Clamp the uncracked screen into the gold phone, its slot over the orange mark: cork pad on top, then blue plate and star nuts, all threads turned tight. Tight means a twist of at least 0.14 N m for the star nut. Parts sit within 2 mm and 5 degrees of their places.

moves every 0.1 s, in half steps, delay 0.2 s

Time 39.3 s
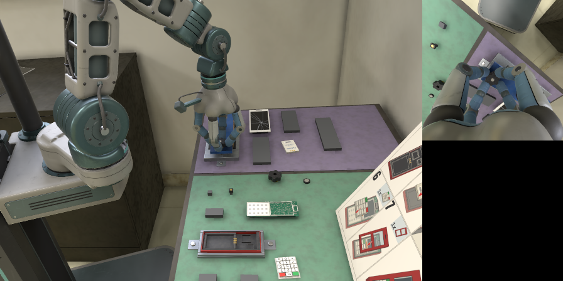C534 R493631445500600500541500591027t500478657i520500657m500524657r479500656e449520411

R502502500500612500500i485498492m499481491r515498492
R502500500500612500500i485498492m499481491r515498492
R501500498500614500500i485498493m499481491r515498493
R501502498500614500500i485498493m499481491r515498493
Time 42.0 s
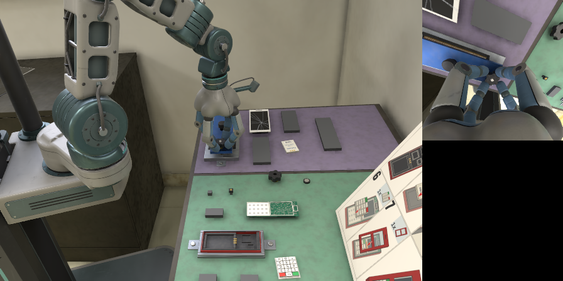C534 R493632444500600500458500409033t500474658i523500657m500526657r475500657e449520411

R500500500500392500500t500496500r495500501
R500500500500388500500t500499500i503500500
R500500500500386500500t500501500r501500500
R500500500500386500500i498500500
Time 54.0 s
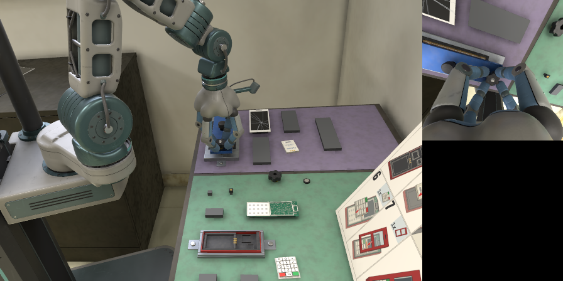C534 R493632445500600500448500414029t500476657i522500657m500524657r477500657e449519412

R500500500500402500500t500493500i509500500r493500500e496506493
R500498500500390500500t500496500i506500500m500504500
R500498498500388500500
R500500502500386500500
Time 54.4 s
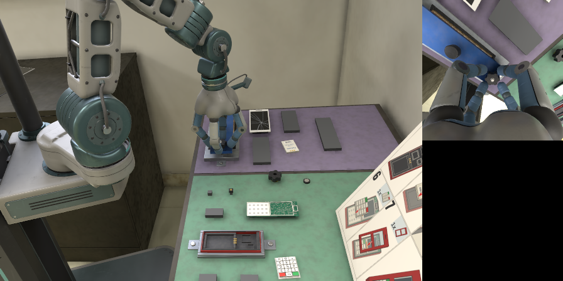C534 R493632444500600500502500400043t500469658i530500657m500531657r471500657e449520411

R500500502500386500500
R500500500500388500500
R500500500500388500500
R500500500500388500500
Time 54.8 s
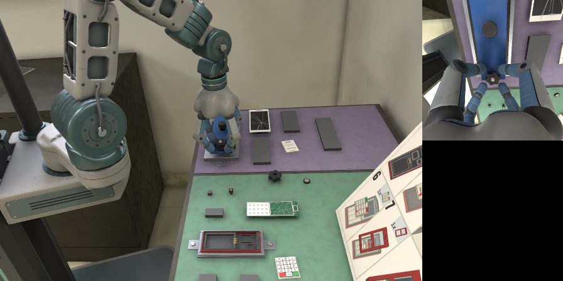C534 R493632445500600500576500434044t500468658i531500657m500531657r469500657e449520411

R500500500500388500500
R500500500500386500500
R500500500500386500500
R500500500500388500500
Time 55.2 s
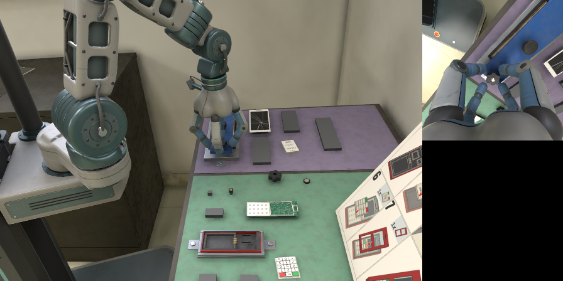C534 R493632445500600500599500511044t500468658i531500657m500531657r469500657e449520411

R500500500500388500500
R500500500500388500500
R500500500500388500500
R500500500500386500500
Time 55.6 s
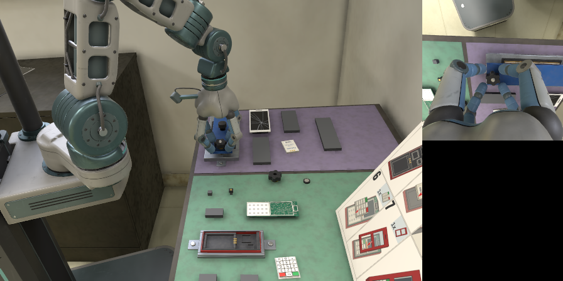C534 R493632445500600500558500581044t500468658i531500657m500531657r469500657e449520411

R500500502500386500500
R500500500500388498500e495506495
R500500500500388498500
R500498498500390500500
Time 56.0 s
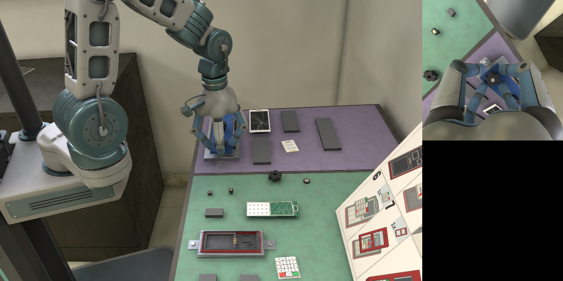C534 R493632445499600500479500598044t500468658i531500657m500531657r469500657e449520411

R500500502500400500500
R500500502500436500500
hold
hold
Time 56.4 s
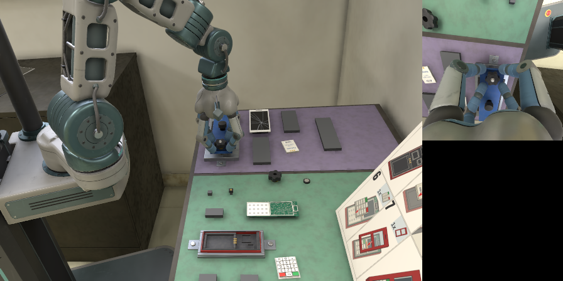C534 R493632445500600500418500557044t500468658i531500657m500531657r469500657e449520411

hold
Rt500506500i494500500m500494500r505500500
R500500498500504500500t500512500i488500500m500488500r511500500
R500500498500518500500t500512500i488500500r511500500
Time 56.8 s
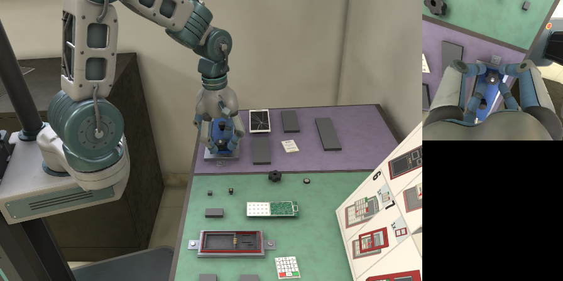C534 R493632445500600500416500554042t500469658i530500657m500531657r470500657e449520411

R500500500500538500500t500512500i488500500m500488500r512500500
R500500500500570500500t500502498i496500497m500498498r504500497
R500502500500596500500t500506495i489500493m500491494r511500493
R500504500500610500500t500510493i482500489m500484490r518500489
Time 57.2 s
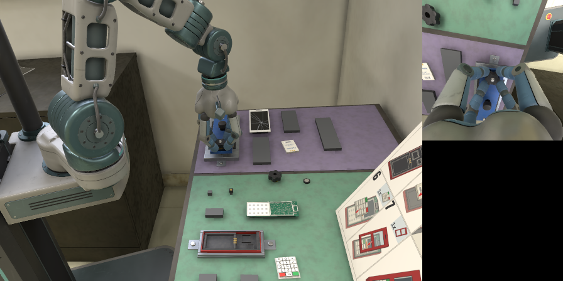C534 R493631445500600500434500575025t500478659i523500659m500523659r476500659e449520411

R500500500500614500500t500511494
R500498500500614500500t500510495
R500498500500612500500
R500498500500612500500e500506498
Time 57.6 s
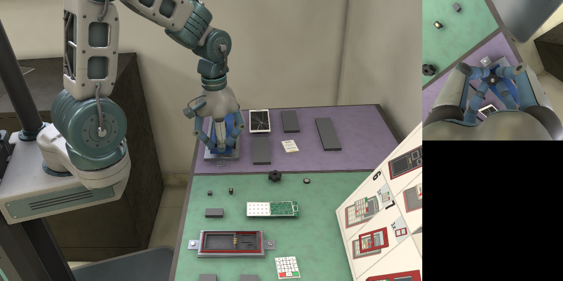C534 R493632445500600500510500599024t500479656i522500657m500522657r476500657e449520411

R500498500500614500500t500509496
R500498500500614500500
R502498500500612502500
R501498498500612500500
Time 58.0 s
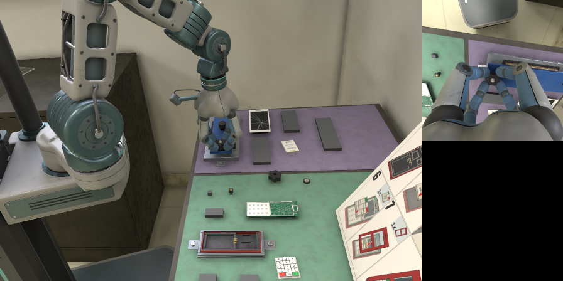C534 R493632445500600500580500559024t500479656i522500657m500522656r477500657e449520411

R500498498500614500500
R500498498500614500500
R500498498500614500500
R500498498500614500500
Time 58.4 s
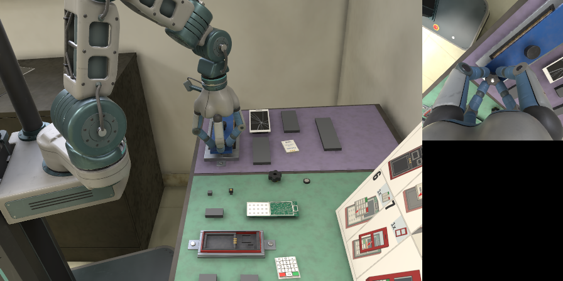C534 R493632445500600500598500481024t500479656i523500657m500522656r477500657e449520411

R500498498500610500500
R500498498500592500500
R500498498500572500500
R500498498500560500500e497506495
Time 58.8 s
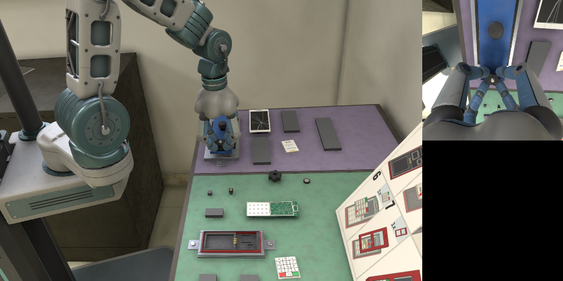C534 R493632445500600500557500418024t500479656i522500657m500522656r477500657e450519412

R500498498500554500500
R498498499500554500500
R500500498500554500500
R498498499500554500500
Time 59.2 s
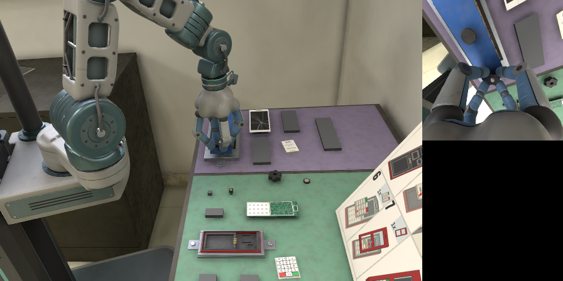C534 R493632445500600500518500402024t500478657i522500657m500522656r477500657e449520411

R498498499500552500500
R498498499500540500500
R498498499500526500500
R500500500500490500500
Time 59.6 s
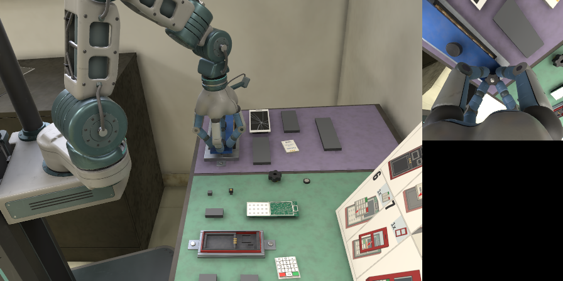C534 R493632445500600500483500401026t500477657i522500657m500522657r477500657e449520411

Rr515500493
hold
hold
hold
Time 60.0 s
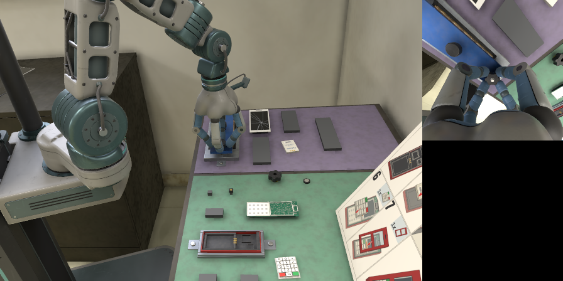C534 R493632445500600500487500401026t500477657i522500657m500522656r477500657e449520411

Rt500506497i490500495m500492496r509500496
R500498500t500501500i499500500m500499500r501500500
R500492500500498500500t500498500i502500500m500502500r498500500
R502482500t500496500i504500500m500504500r496500500
R507468494500494500500t500491500i509500500m500509500r491500500
R515460486500484500500t500491500i509500500m500509500r490500500
R533466474500456500500r493500500
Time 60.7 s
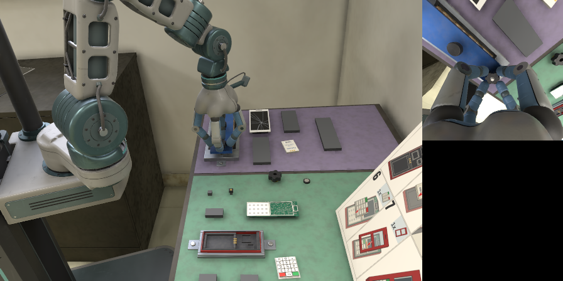C534 R493630444500600500489500401032t500474657i525500657m500525657r474500657e448519410

R544480463498428500500t500498500r497500500
R551492455498412500500
R553498454500406500500
R553500454500404500500
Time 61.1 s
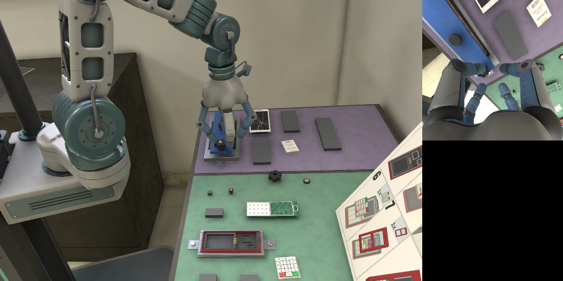C534 R501624438500600500527500404047t500466657i533500657m500533657r466500657e449519407

R551500457500404500500
R551500457500404498500
R551502455500404498500
R551506457500406498500
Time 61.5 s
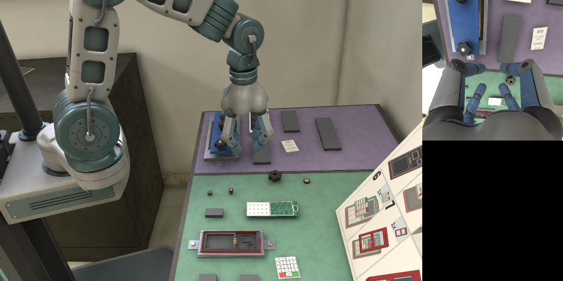C534 R512623429500600501583501444047t500467657i533500657m500533657r466500657e455521406

R550514459500410500500e534524488
R538528468498428500500
R522538480498452499500
R511534493500476498500
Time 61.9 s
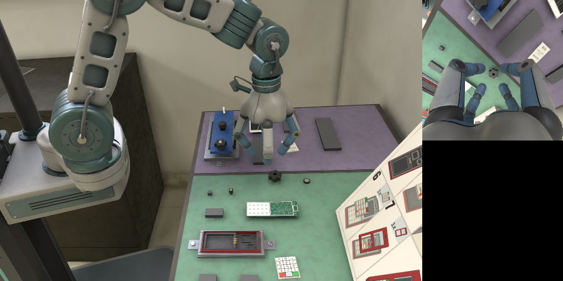C534 R522626419499600501600501507047t500467657i533500657m500533657r466500657e462526404

R501522498
R500510498
hold
hold
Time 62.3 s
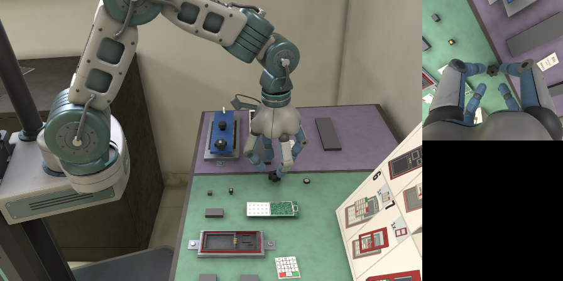C534 R524632418500600500597500523047t500467657i533500657m500533657r466500657e465528404

hold
R499506502
R499516502
R499526502
R500532500500498500500
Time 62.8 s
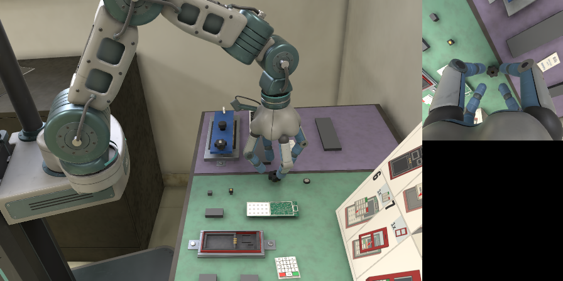C534 R524633418500600500597500522047t500467657i533500657m500533657r466500657e466528404

R500530500
R500520500
R498508500
hold
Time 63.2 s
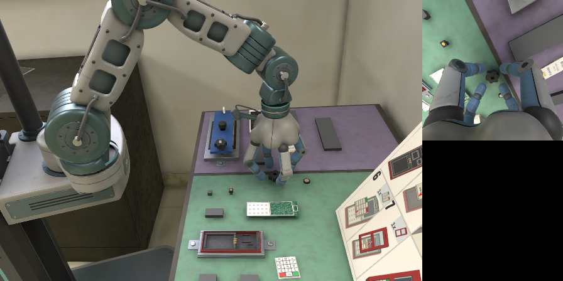C534 R524639418500600500597500523047t500467657i533500657m500533657r466500657e469530405

R500500500
hold
Rt500505500i494500500m500495500r505500500
Rt500512500i488500500m500489500r511500500
R502500500r511500500
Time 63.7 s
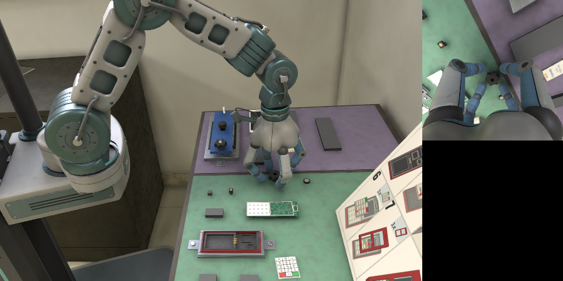C534 R524640418500600500597500523046t500468657i533500657m500533657r467500657e469530405

Rt500512500i488500500m500489500r511500500
Rt500503500i490500500m500498500r511500500
Rt500504498i495500498m500494497r504500498
Rt500508495i490500494m500486493r510500494
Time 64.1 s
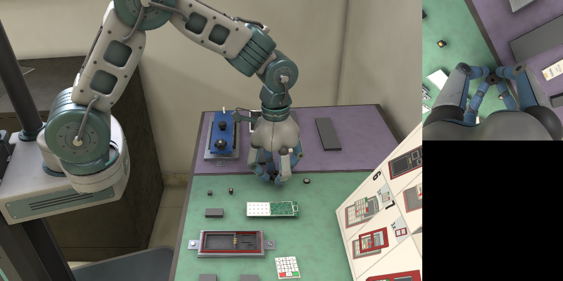C534 R524640418500600500597500523029t500477659i521500658m500525658r477500658e469530405

R500496500t500512493i485500490m500481490r515500490
R500486500
R500470500i487500492
R498456500500496500500m500483492r514500493
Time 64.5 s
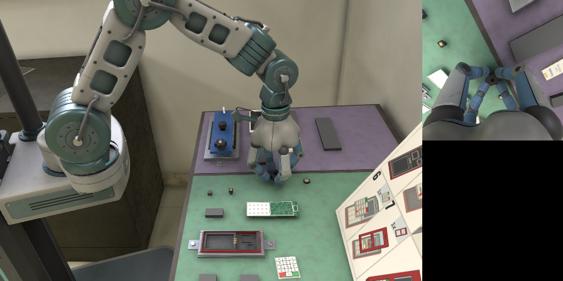C534 R524638418500600500597500523027t500478657i519500656m500524657r478500656e468530405

R498438507500484500500i488500494
R494430516500468500500
R486442536500442500500
R480462554500420500500
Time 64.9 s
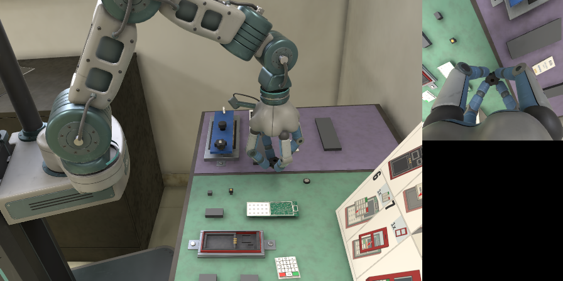C534 R524626420500600500594500535027t500478657i520500656m500524657r478500656e462526404

R477482565500408500500
R475494568498404500500
R475500568498404500500
R473500568500404500500
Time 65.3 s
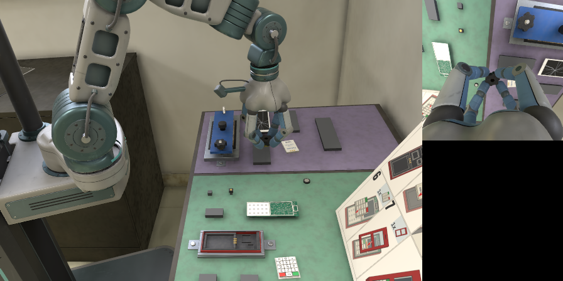C534 R519621432500600500554500584027t500478657i520500656m500524657r478500656e459524408

R475500566500404502500e494502520
R475500566500404502500e496508519
R475500566500404500500
R475500568502404500500
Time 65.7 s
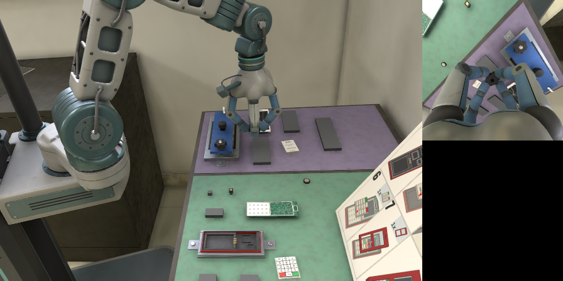C534 R513621447500600500486500599027t500478657i520500656m500524657r478500656e458524413

R475500568502404500500
R475500566500406500500
R475500566500406500500
R475500568500404500500
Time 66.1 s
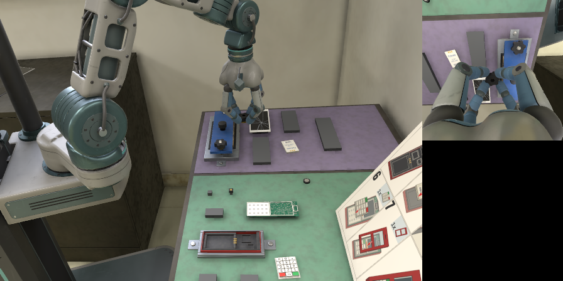C534 R508621461500600500425500566027t500478657i520500656m500524657r478500656e458524419

R475500568500404500500
R473500566500404500500
R474500570502410500500
R472502572502420500500
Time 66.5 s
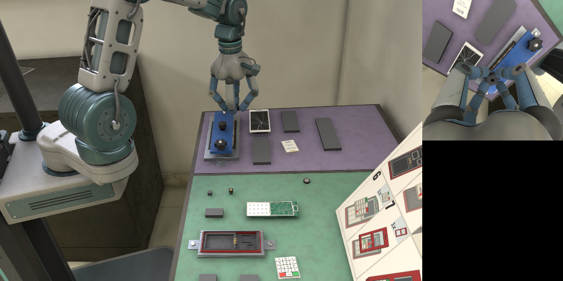C534 R502621475500600500400500501027t500478657i520500656m500524657r478500656e459525427

R475506566500444500500
R478512553500472500500i489500495m499482491
R489516531502490500500
R497516513
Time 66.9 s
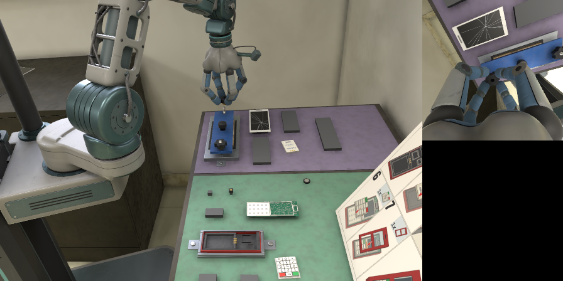C534 R497623489500600500409500460027t500478657i520500656m500524657r478500656e460526436

R500510502500500500500
hold
hold
hold
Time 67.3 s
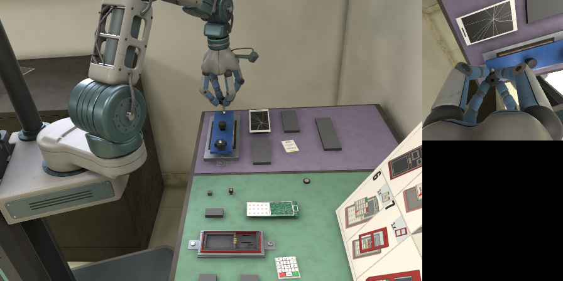C534 R497625491500600500409500458027t500478657i520500656m500524657r478500656e460527437

R500502498
R500506498e499508496
R500510500
R502510500
R500510500
R500510500
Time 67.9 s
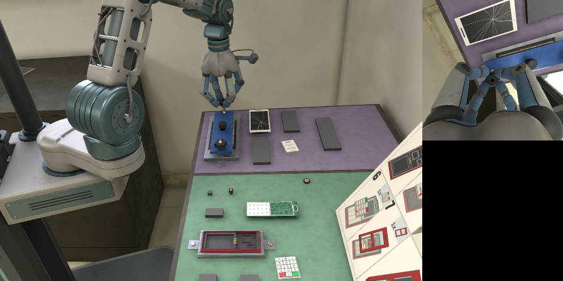C534 R497626490500600500409500458027t500478657i520500656m500524657r478500656e461529437

R500510500
R500512500
R500512500m499482491
R500510500m499482491
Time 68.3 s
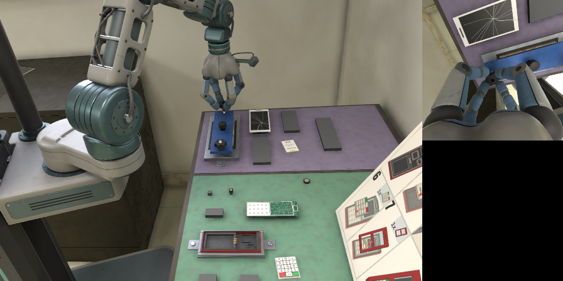C534 R497629491500600500409500458027t500478657i520500656m500524657r478500656e461529438

R500510500m499482491
R500510500m499482491
R500506500m499482491
R500500500m499482491
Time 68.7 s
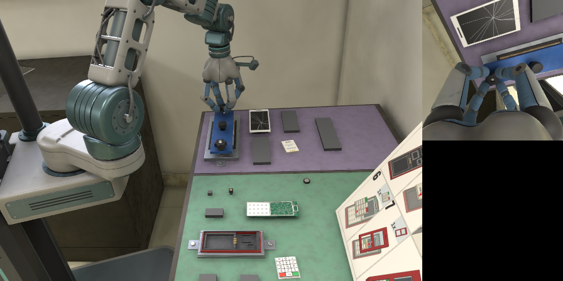C534 R497631490500600500409500458027t500478657i520500656m500524657r478500656e462530439

Rm499482491
Rm499482491
Rm499482491
Ri489499495m499482491
Rm499482491
Rm498482490
R500500500500510500500m498482490
R500500500500528500500m498482491
R500500500500558500500i490499495m498482491
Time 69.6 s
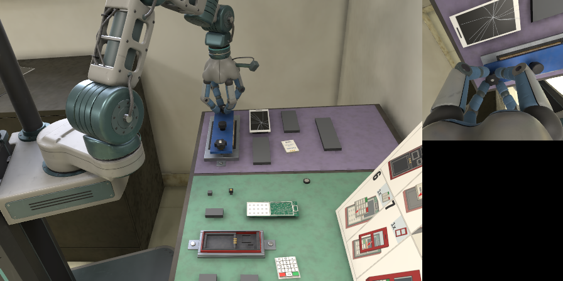C534 R497631490500600500409500459027t500478657i520500656m500524656r478500656e462530439

R500502500500588500500i490499495m498482491
R500502500500606500500i490499495m498482491
R500500500500612500500i490499495m498482491r513499493
R500500500500614500500m498482491
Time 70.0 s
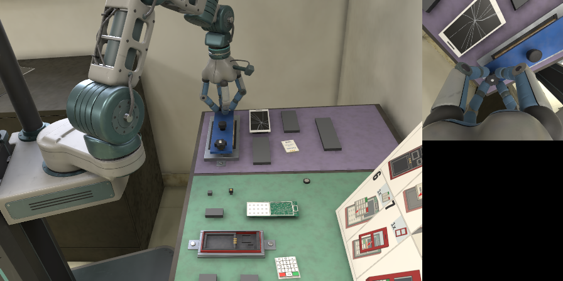C534 R497631490500600500400500507027t500478657i520500656m500524656r479500656e462529439

R500502502500614500500m498482491e500504500
R502502501500612500500i490499496m498482491r513499494
R502500500500612500500m498482491r513499494
R502500500500614500500m498482491r513499494
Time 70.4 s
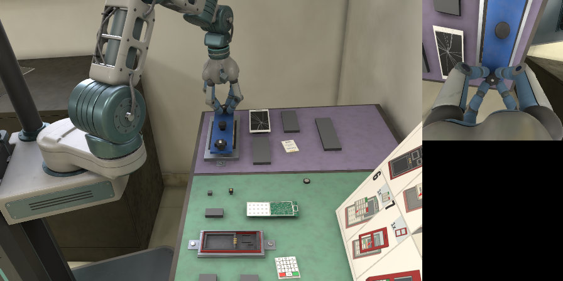C534 R497631490500600500438500579027t500478657i520500656m500524656r479500656e461530439

R502500500500614500500i489499495m498481491r513499494
R502502500500614500500i489499495m498481491r513499494e502506500
R502502500500612500500i489499495m498481491r513499494
R502500500500612500500i489499495m498482491r513499494
